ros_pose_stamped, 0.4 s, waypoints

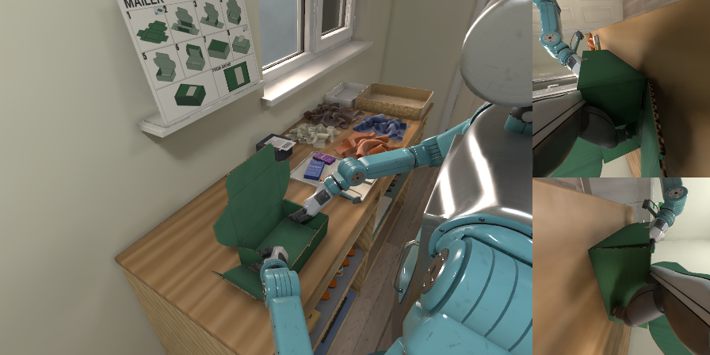R 490 -122 26, 68 5 -73, 1 100 8, 4, tips 16 40 123, 21 58 123, 5 60 124. L 484 97 29, 80 -1 -60, 0 100 -1, 0, tips 15 -39 124, 20 -52 125, 3 -51 124. Base. Camera 130 499 686, 49 -65 -58, -82 -57 -6
right_pose: {position: {x: 0.4900, y: -0.1220, z: 0.0259}, orientation: {x: 0.020, y: 0.931, z: 0.033, w: 0.364}}
right_gripper: {position: 0.0042}
right_thumb: {thumb_x: 0.0164, thumb_y: 0.0396, thumb_z: 0.1235}
right_index: {index_x: 0.0208, index_y: 0.0581, index_z: 0.1234}
right_middle: {middle_x: 0.0047, middle_y: 0.0595, middle_z: 0.1240}
left_pose: {position: {x: 0.4835, y: 0.0968, z: 0.0287}, orientation: {x: -0.002, y: 0.894, z: -0.005, w: 0.448}}
left_gripper: {position: 0.0000}
left_thumb: {thumb_x: 0.0147, thumb_y: -0.0393, thumb_z: 0.1240}
left_index: {index_x: 0.0197, index_y: -0.0520, index_z: 0.1253}
left_middle: {middle_x: 0.0034, middle_y: -0.0509, middle_z: 0.1243}
base: {forward: 0.0000, left: 0.0000, turn_left: 0.000}

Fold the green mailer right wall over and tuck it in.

right_pose: {position: {x: 0.4896, y: -0.1229, z: 0.0124}, orientation: {x: 0.013, y: 0.922, z: 0.033, w: 0.386}}
right_gripper: {position: 0.0000}
right_thumb: {thumb_x: 0.0186, thumb_y: 0.0647, thumb_z: 0.1122}
right_index: {index_x: 0.0201, index_y: 0.0487, index_z: 0.1195}
right_middle: {middle_x: 0.0041, middle_y: 0.0535, middle_z: 0.1208}
left_pose: {position: {x: 0.4845, y: 0.0976, z: 0.0477}, orientation: {x: -0.001, y: 0.917, z: -0.005, w: 0.399}}
left_gripper: {position: 0.0026}
left_thumb: {thumb_x: 0.0150, thumb_y: -0.0357, thumb_z: 0.1235}
left_index: {index_x: 0.0198, index_y: -0.0546, index_z: 0.1256}
left_middle: {middle_x: 0.0036, middle_y: -0.0533, middle_z: 0.1246}
base: {forward: -0.0001, left: 0.0000, turn_left: 0.000}
